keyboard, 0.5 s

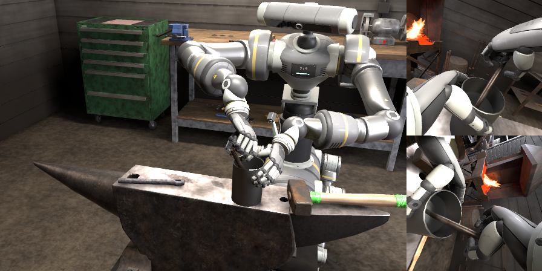R 89 455 870, -42 82 -38, 67 -1 -74, 15, tips 14 20 91, 14 58 92, 6 37 62, -8 34 55, -18 33 50. L 136 511 908, -85 50 -15, -16 1 99, 81, tips 13 11 102, 17 -83 105, 3 -83 105, -11 -80 102, -24 -78 90. Camera 1421, 0 41 91, 100 -1 0

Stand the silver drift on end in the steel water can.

R> d4 r45 w18 L> d8 r5 w1 thumb 0 5 -2 index 0 -7 -1 middle 0 -5 0 ring 0 -5 0 little 1 0 0
